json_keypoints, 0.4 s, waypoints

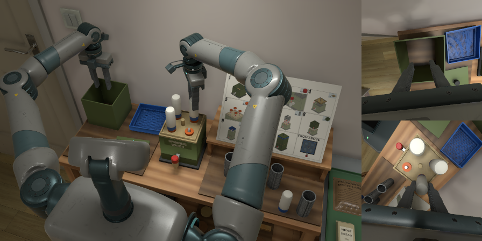R 656 36 254, 0 0 -100, 83 56 0, 35. L 696 468 198, 0 0 -100, 6 -100 0, 46. Base. Camera -257 -295 1175, 64 27 -72, 35 -94 -4
{"right": {"points": [656.1, 35.9, 374.4, 633.3, 20.6, 254.3, 678.9, 51.8, 254.4]}, "left": {"points": [695.9, 468.0, 318.1, 698.2, 434.7, 198.3, 694.1, 500.3, 198.0]}, "base": [0.0, 0.0, 0.000]}

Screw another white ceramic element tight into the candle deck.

{"right": {"points": [656.4, 36.0, 372.4, 632.3, 41.8, 252.5, 678.8, 28.7, 252.2]}, "left": {"points": [696.3, 468.2, 317.7, 698.5, 434.8, 197.8, 694.5, 500.5, 197.5]}, "base": [0.0, 0.1, 0.000]}
